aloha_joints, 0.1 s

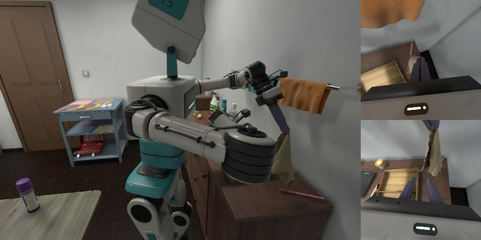R joints 90 28 -100 134 -143 70 -78, 415 35 201, 58 44 -68, 37 -89 -26, 40. L joints 96 30 -76 110 -106 86 92, 515 42 315, 50 -22 -84, 13 -94 32, 2. Torso joints 395. Base. Camera 291 -664 588, -26 90 -35, 96 27 -2
[1.675, 0.531, -1.319, 1.918, -1.857, 1.501, 1.601, 0.01, 1.576, 0.489, -1.747, 2.347, -2.504, 1.223, -1.363, 0.31, 0.395, 0.000, 0.000, 0.000]

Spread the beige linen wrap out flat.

[1.675, 0.531, -1.319, 1.918, -1.857, 1.501, 1.602, 0.01, 1.576, 0.489, -1.747, 2.347, -2.504, 1.223, -1.362, 0.31, 0.395, 0.000, 0.000, 0.000]
